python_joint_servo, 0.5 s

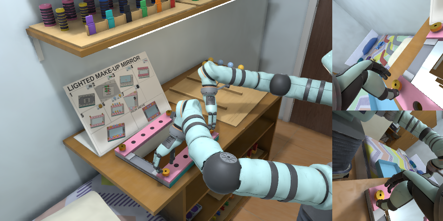R joints 105 21 -47 45 144 -119 -33, 608 36 78, 0 0 -100, -53 85 0, 37, tips 13 15 105, 18 64 105, 4 64 105. L joints 114 70 -88 93 121 -132 169, 619 322 79, 0 0 -100, -23 -97 0, 37, tips 13 -15 105, 18 -64 105, 3 -64 105. Torso joints 97. Base. Camera 180 838 754, 53 -64 -56, -79 -61 -5
right.servo_j([1.837, 0.371, -0.821, 0.779, 2.522, -2.075, -0.581])
right.gripper.move(0.037)
right.move_thumb(0.013, 0.015, 0.105)
right.move_index(0.018, 0.064, 0.105)
right.move_middle(0.004, 0.064, 0.105)
left.servo_j([1.988, 1.215, -1.528, 1.624, 2.112, -2.296, 2.946])
left.gripper.move(0.037)
left.move_thumb(0.013, -0.015, 0.105)
left.move_index(0.018, -0.064, 0.105)
left.move_middle(0.003, -0.064, 0.105)
torso.move(0.097)
base.move(0.000, 0.000, 0.000)

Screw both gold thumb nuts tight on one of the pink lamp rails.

right.servo_j([1.815, 0.364, -0.821, 0.791, 2.496, -2.053, -0.595])
right.move_index(0.018, 0.065, 0.105)
right.move_middle(0.004, 0.065, 0.105)
left.servo_j([1.968, 1.215, -1.532, 1.633, 2.093, -2.276, 2.955])
left.gripper.move(0.036)
